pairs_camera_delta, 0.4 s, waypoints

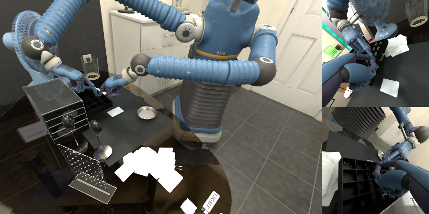R -383 -56 714, -5 81 58, 100 2 6, 0, tips 35 90 107, 29 116 142, 6 31 68, -9 29 62. L -216 -42 733, -21 69 70, 98 13 17, 0, tips 35 -90 107, 28 -116 143, 6 -31 68, -9 -29 62. Camera 1066, 9 -79 -61

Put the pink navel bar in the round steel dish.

R: position x=+5 y=-26 z=-19 rotation rx=+0.0 ry=+0.1 rz=+0.0 index index_x=+1 index_y=+8 index_z=-3 middle middle_x=+0 middle_y=-1 middle_z=+1 | L: position x=+3 y=-26 z=-20 rotation rx=+0.0 ry=-0.1 rz=-0.1 thumb thumb_x=+0 thumb_y=+0 thumb_z=+0 index index_x=+1 index_y=-7 index_z=-3 middle middle_x=+0 middle_y=+0 middle_z=+1 ring ring_x=+0 ring_y=+0 ring_z=+0
